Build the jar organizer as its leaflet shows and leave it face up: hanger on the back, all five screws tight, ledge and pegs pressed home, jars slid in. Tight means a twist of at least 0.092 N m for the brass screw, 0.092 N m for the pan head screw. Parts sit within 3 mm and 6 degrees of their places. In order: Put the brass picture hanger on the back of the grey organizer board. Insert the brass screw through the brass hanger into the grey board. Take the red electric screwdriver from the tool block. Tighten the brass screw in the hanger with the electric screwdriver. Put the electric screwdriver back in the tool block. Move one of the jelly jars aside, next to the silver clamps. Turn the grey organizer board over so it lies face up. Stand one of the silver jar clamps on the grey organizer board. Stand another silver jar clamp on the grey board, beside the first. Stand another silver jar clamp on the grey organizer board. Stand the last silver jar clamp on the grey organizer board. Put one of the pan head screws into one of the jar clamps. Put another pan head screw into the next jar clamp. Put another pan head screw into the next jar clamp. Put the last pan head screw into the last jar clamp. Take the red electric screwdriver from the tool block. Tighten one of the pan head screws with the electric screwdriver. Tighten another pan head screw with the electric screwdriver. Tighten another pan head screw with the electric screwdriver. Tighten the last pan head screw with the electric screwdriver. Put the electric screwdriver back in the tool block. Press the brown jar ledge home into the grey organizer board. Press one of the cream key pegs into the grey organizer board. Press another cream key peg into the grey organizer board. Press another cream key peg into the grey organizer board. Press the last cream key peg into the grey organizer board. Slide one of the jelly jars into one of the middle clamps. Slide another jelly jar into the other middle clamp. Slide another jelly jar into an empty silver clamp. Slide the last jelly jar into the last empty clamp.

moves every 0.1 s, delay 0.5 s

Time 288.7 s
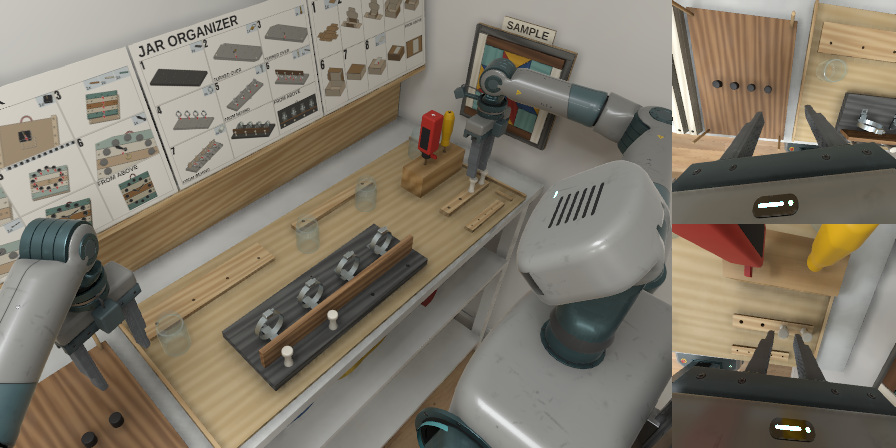C543 R592701516500600500571500570036e662641468 L414679359500600500550500586077e416630276

R500521498
R500516499
R500509499
hold
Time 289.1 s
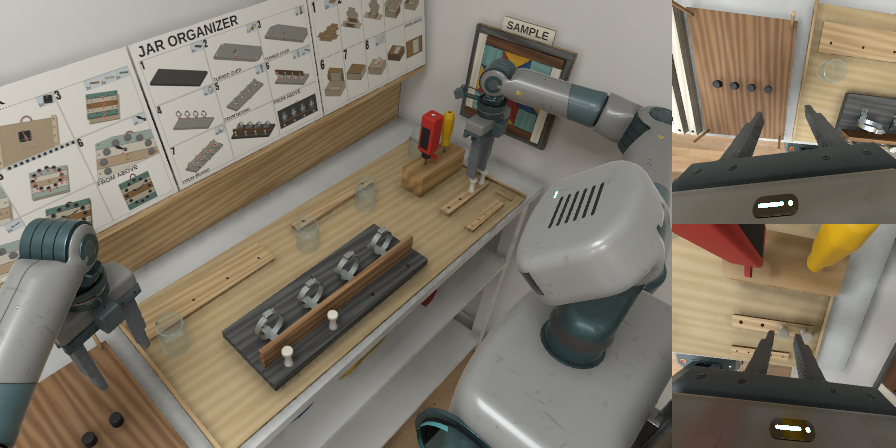C543 R592701516500600500571500570036e662641468 L414679359500600500550500586077e416630276

hold
hold
R500498499500500500464
hold
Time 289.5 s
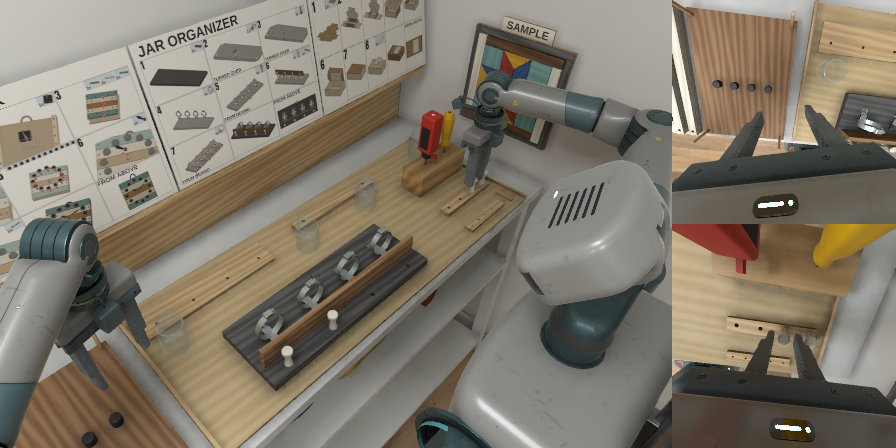C543 R592708516500600500571500570036e662642468 L414679359500600500550500586077e416630276

hold
hold
hold
hold
